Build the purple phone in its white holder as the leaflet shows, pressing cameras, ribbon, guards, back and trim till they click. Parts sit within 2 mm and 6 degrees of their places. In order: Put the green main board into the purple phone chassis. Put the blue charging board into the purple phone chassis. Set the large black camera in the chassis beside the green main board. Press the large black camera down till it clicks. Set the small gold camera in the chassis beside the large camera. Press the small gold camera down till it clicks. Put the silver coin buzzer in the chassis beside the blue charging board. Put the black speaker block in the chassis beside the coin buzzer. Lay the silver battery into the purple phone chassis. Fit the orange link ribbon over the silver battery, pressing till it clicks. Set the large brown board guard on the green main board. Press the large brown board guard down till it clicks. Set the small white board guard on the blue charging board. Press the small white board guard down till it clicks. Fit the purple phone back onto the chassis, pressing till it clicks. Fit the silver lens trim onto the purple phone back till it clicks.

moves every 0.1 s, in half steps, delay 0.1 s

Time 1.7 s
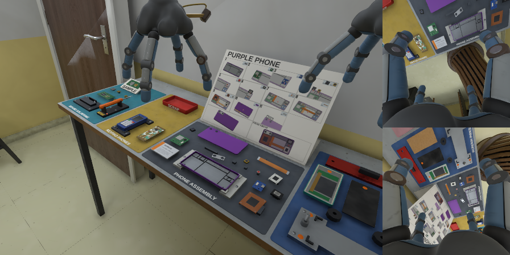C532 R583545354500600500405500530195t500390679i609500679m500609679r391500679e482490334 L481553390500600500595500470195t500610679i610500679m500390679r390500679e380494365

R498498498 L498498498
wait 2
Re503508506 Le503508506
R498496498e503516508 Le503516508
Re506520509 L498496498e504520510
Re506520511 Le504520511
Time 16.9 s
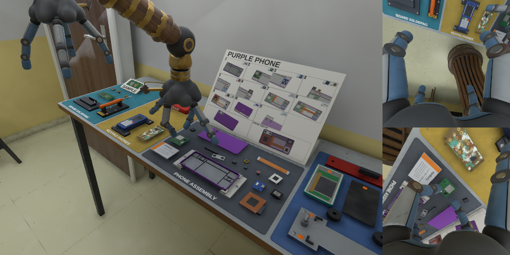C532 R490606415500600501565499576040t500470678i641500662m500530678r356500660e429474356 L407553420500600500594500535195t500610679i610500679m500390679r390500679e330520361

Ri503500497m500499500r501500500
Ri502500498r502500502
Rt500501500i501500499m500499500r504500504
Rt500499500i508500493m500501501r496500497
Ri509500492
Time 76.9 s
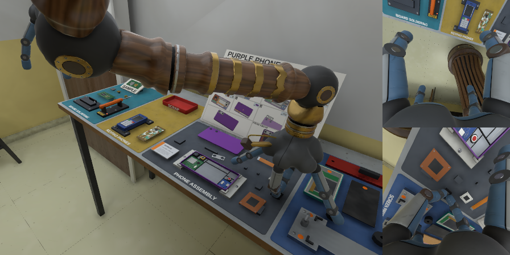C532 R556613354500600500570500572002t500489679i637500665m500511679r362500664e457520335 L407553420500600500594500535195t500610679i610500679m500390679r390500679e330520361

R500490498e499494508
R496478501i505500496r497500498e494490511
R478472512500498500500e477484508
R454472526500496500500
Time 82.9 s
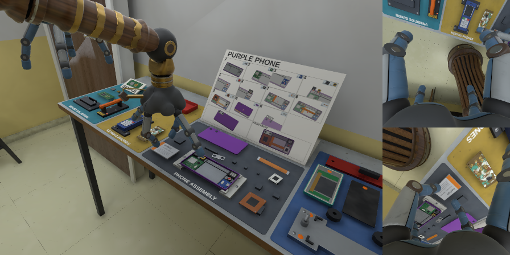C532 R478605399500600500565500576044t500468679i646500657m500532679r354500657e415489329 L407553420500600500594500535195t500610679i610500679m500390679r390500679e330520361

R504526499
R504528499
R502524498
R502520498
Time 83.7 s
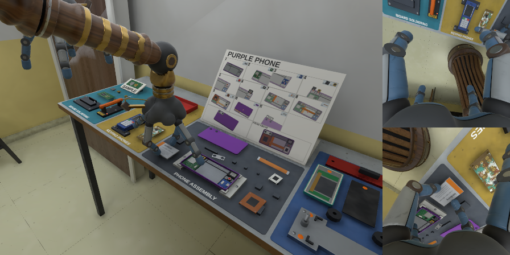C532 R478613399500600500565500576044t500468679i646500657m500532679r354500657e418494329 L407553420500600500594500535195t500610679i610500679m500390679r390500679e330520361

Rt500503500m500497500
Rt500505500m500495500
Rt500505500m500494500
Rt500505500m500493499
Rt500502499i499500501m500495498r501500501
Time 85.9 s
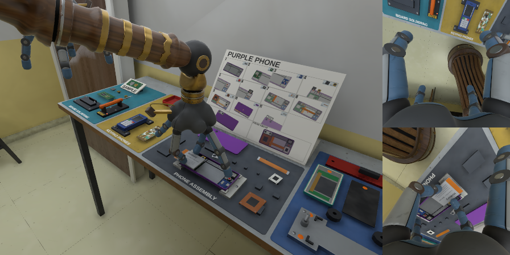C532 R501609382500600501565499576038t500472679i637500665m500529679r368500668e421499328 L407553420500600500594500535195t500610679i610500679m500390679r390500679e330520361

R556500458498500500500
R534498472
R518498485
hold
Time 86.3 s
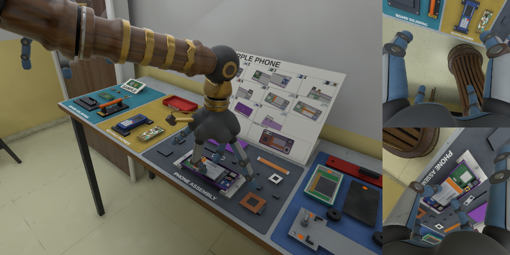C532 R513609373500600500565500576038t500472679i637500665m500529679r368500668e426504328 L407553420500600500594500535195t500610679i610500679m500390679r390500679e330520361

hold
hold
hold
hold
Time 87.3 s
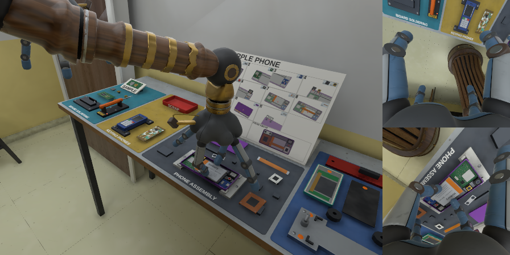C532 R514611373500600500564500577038t500472679i637500665m500529679r368500668e427505328 L407553420500600500594500535195t500610679i610500679m500390679r390500679e330520361

R501502496
Ri501500499r501500501
R500500498t500501499i503500498m500497498r497500498
Rt500499500i505500496m500500499r491500493
Rt500497500m500503500r487500490
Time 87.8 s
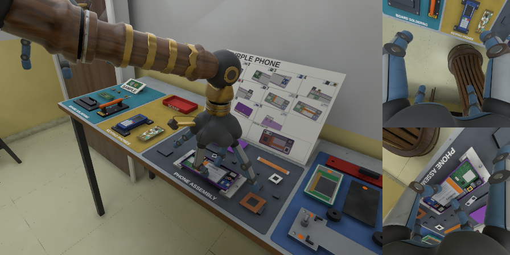C532 R514611373500600500564500577038t500471679i637500665m500529679r367500668e427504328 L407553420500600500594500535195t500610679i610500679m500390679r390500679e330520361

Rt500497500i506500495
Rt500497500i505500495m500503500
hold
Rt500497501i503500497
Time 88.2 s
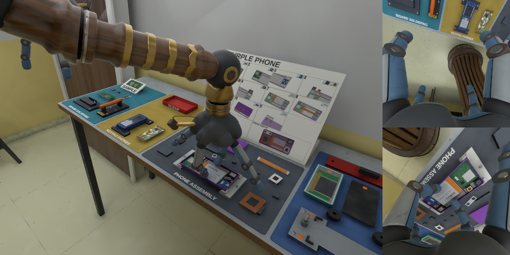C532 R514611373500600500564500577042t500470678i643500660m500531679r355500658e427504328 L407553420500600500594500535195t500610679i610500679m500390679r390500679e330520361

Ri503500497
Rt500499500i503500497
Rt500501500
R502498498i503500497
R502492498i503500497
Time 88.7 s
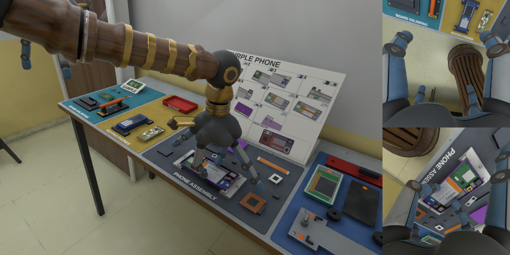C532 R514611373500600500564500577045t500467679i641500662m500532679r355500658e427504328 L407553420500600500594500535195t500610679i610500679m500390679r390500679e330520361

R502484498i503500497
R502482498i506500494
R502484498
R502490498
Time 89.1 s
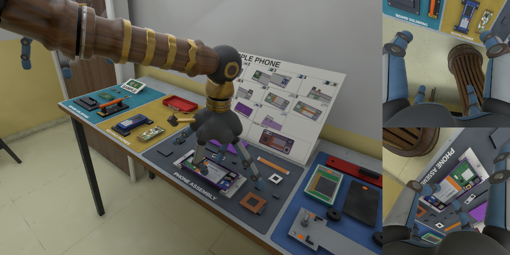C532 R514608373500600501564499577045t500468679i639500663m500532679r355500658e426503328 L407553420500600500594500535195t500610679i610500679m500390679r390500679e330520361

hold
hold
Rt500499500i505500496
Rt500489504i500500499m500511504r504500504
Rt500464507i489500508m500536507r516500511
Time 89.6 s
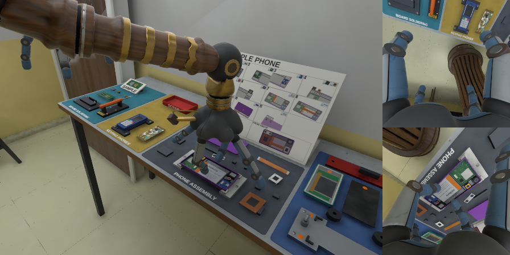C532 R514608373500600500564500577046t500467679i641500662m500533679r355500658e426503328 L407553420500600500594500535195t500610679i610500679m500390679r390500679e330520361

Rt500442503i476500514m500560503r528500517
Rt500443497i475500512m500563496r529500516
Rt500460493i482500507m500543493r520500510
hold
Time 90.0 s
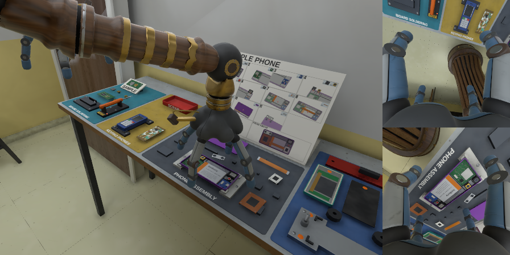C532 R514608373500600500564500577175t500403683i614500678m500598683r384500676e426503328 L407553420500600500594500535195t500610679i610500679m500390679r390500679e330520361

Rt500492497
Rr501500500
Rt500499500
Rt500507500i497500500m500498500r503500500
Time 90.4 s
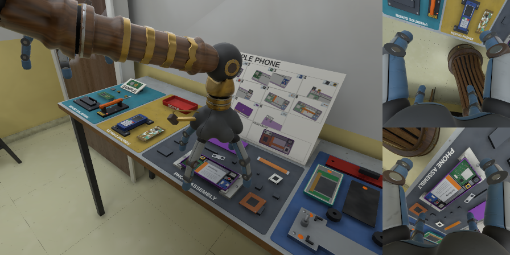C532 R514608373500600500564500577195t500390679i610500679m500609679r390500679e426503328 L407553420500600500594500535195t500610679i610500679m500390679r390500679e330520361

R508498499500508500500t500513500i491500500m500492500r508500500
R518498501500518500500t500511500i489500500m500489500r512500500
R533500504500530500500t500508500i489500500m500490500r511500500
R546500508500542500500t500505500i489500500m500490499r511500500
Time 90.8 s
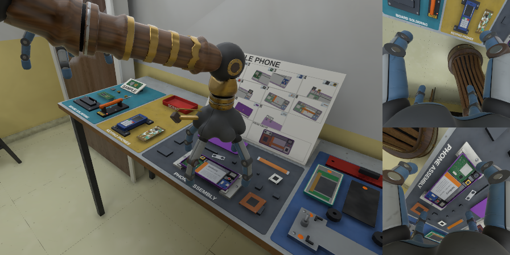C532 R516607373500600500571500570177t500403679i599500679m500599680r401500679e427502331 L407553420500600500594500535195t500610679i610500679m500390679r390500679e330520361

R554500509500550500500t500505500i489500500m500490500r511500500
R561500510500556500500t500505500i489500500m500490500r511500500
R563498509500558500500t500506500i489500500m500489500r511500500
R561498510500558500500t500507500i489500500m500489500r511500500
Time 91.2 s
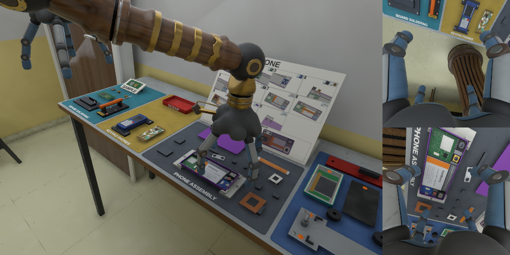C532 R529608376500600500593500537157t500410679i585500679m500587679r415500679e436499344 L407553420500600500594500535195t500610679i610500679m500390679r390500679e330520361

R561498510502556500500t500508500i489500500m500489500r511500500
R561500510502556500500t500508500i489500500m500489500r511500500
R563500509500558498500t500508500i489500500m500489500r512500500e563472558
R561498510500558498500t500509500i488500500m500488500r512500500
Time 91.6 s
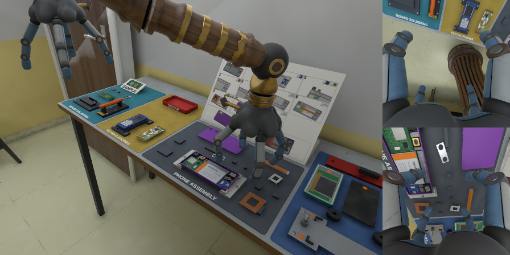C532 R542608379500600500600500494133t500420679i572500679m500573679r428500679e448495357 L407553420500600500594500535195t500610679i610500679m500390679r390500679e330520361

R561498510500556500500t500509500i488500500m500488500r512500500
R561498510500556500500t500509500i488500500m500488500r511500500
R556498508500552498500t500511500i494500500m500494500r505500500
R550498507500546498500t500512500i496500500m500494500r504500500
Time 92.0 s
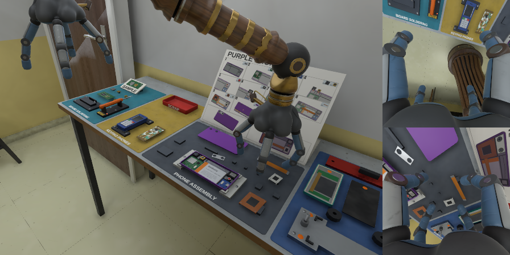C532 R555608381500600499588500452108t500432679i558500679m500559679r442500679e463489368 L407553420500600500594500535195t500610679i610500679m500390679r390500679e330520361

R537500504502532500500t500512500
R523498502502520500500t500501499i495500499m500494499r506500499
R510498500t500502500i499500500m500499500r501500500
R502498500500502500500t500503500
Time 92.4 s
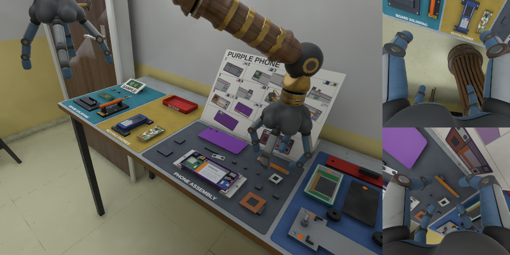C532 R562608383500600500575500434092t500441679i554500679m500553679r447500679e472486372 L407553420500600500594500535195t500610679i610500679m500390679r390500679e330520361

Rt500504500i501500500
Rm500501500r499500500
hold
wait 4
R504512501
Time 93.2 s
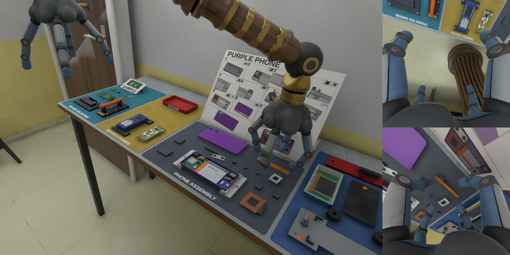C532 R562608383500600500575500433090t500445679i554500679m500555679r445500679e472486372 L407553420500600500594500535195t500610679i610500679m500390679r390500679e330520361

R507522505500500498500
R507524505
R505520503e516506499
R504518499
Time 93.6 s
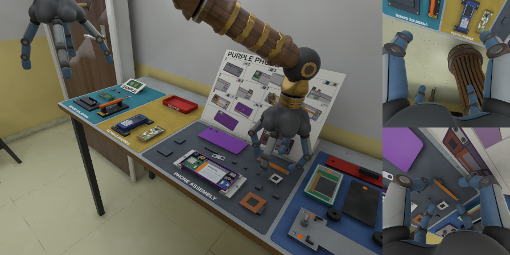C532 R563612384501600499575499434090t500445679i554500679m500555679r445500679e474488371 L407553420500600500594500535195t500610679i610500679m500390679r390500679e330520361

R502516498
hold
hold
hold
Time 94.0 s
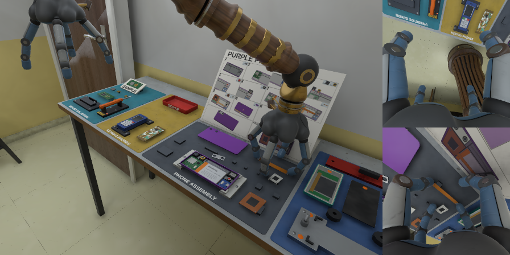C532 R563615384501600499575499434090t500445679i554500679m500555679r445500679e475489371 L407553420500600500594500535195t500610679i610500679m500390679r390500679e330520361

Rt500502500i497500500m500496500r503500500
Rt500505500i495500500m500494500r506500500
Ri495500500
Rt500505500i495500500m500499500r506500500
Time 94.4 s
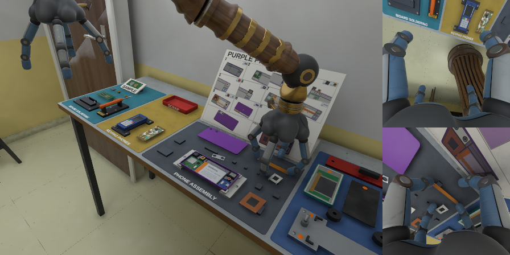C532 R563615384500600499575499434087t500446679i552500679m500553679r448500679e475489371 L407553420500600500594500535195t500610679i610500679m500390679r390500679e330520361

Rt500506500m500499499
hold
Rt500502499m500495499r501500499
hold
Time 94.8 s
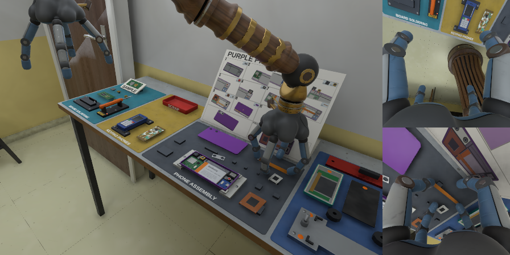C532 R563615385500600500575500434086t500449680i547500679m500554679r453500679e475489371 L407553420500600500594500535195t500610679i610500679m500390679r390500679e330520361

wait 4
R502500498
hold
hold
hold
R499500494
R496502489
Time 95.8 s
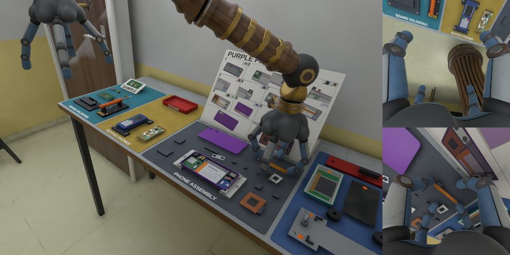C532 R563615384500600499575499434086t500447679i547500679m500553679r454500678e475489371 L407553420500600500594500535195t500610679i610500679m500390679r390500679e330520361

R494506489
R495508493
hold
hold
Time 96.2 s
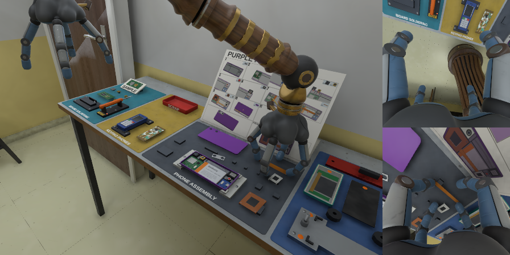C532 R562615383501600499575499433081t500450678i547500679m501550679r454500678e474490370 L407553420500600500594500535195t500610679i610500679m500390679r390500679e330520361

hold
R498500498
R495498495
R495498493
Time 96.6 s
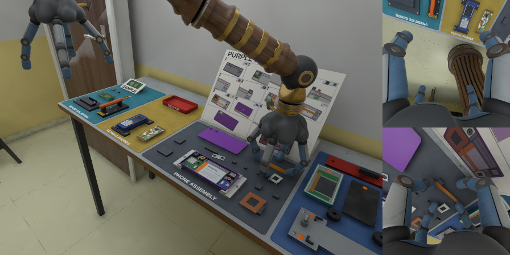C532 R562615383501600499575499433081t500450678i547500679m501550679r454500678e474490370 L407553420500600500594500535195t500610679i610500679m500390679r390500679e330520361

R494500491
hold
hold
Rt500499500i501500500m500500499r498500500
